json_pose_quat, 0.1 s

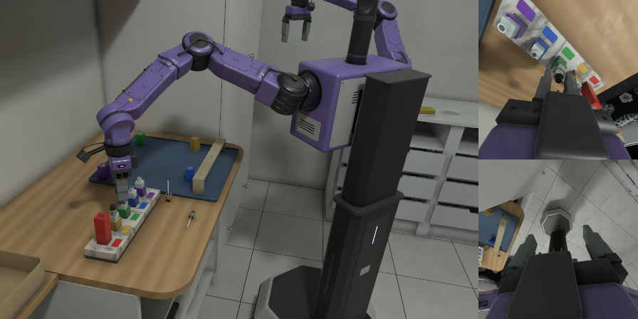R 464 -102 418, 0 0 -100, 0 -100 0, 94. L 146 727 107, 0 0 -100, -98 17 0, 28. Base. Camera -779 986 704, 73 -51 -46, -54 -84 6
{"right": {"position": [0.464, -0.102, 0.418], "rotation": [0.000, -1.000, 0.000, 0.000], "gripper": 0.094}, "left": {"position": [0.146, 0.727, 0.107], "rotation": [0.000, -0.643, 0.766, 0.000], "gripper": 0.028}, "base": [0.000, 0.000, 0.000]}

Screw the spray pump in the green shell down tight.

{"left": {"position": [0.146, 0.726, 0.098], "gripper": 0.012}}
